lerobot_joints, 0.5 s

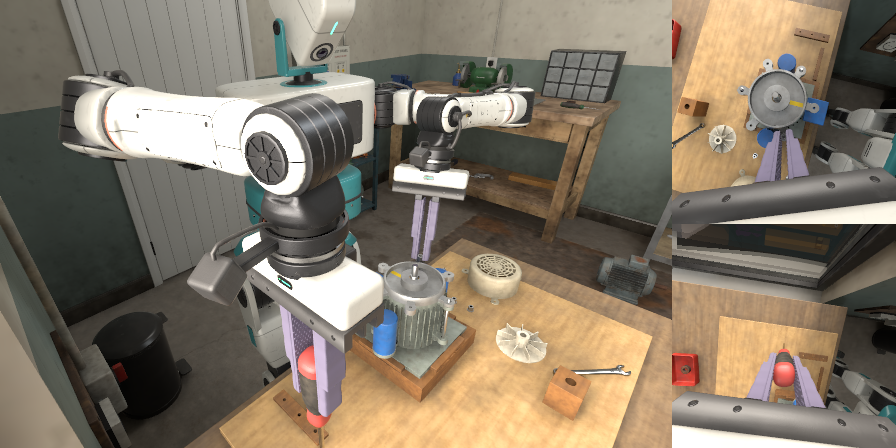R joints 117 33 -117 59 -65 92 101, 580 -302 260, 0 0 -100, -98 -17 0, 28. L joints 94 33 -84 118 91 -86 -152, 394 54 187, 12 -17 -98, -84 -54 -1, 9. Torso joints 389. Base. Camera 806 -425 597, -72 49 -49, 57 82 -2
{"right_j1.pos": 116.8, "right_j2.pos": 32.9, "right_j3.pos": -116.5, "right_j4.pos": 59.1, "right_j5.pos": -65.2, "right_j6.pos": 92.3, "right_j7.pos": 101.5, "right_grip.pos": 22, "left_j1.pos": 94.1, "left_j2.pos": 33.1, "left_j3.pos": -83.5, "left_j4.pos": 118.1, "left_j5.pos": 91.0, "left_j6.pos": -85.6, "left_j7.pos": -151.6, "left_grip.pos": 7, "t1.pos": 389.3, "forward.pos": 0.0, "left.pos": 0.0, "turn_left.pos": 0.0}

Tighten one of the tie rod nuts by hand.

{"right_j1.pos": 116.9, "right_j2.pos": 32.9, "right_j3.pos": -116.5, "right_j4.pos": 59.1, "right_j5.pos": -65.2, "right_j6.pos": 92.4, "right_j7.pos": 101.5, "right_grip.pos": 0, "left_j1.pos": 94.0, "left_j2.pos": 33.0, "left_j3.pos": -83.4, "left_j4.pos": 117.8, "left_j5.pos": 91.2, "left_j6.pos": -85.7, "left_j7.pos": -145.3, "left_grip.pos": 14, "t1.pos": 389.4, "forward.pos": 0.0, "left.pos": -0.1, "turn_left.pos": 0.0}
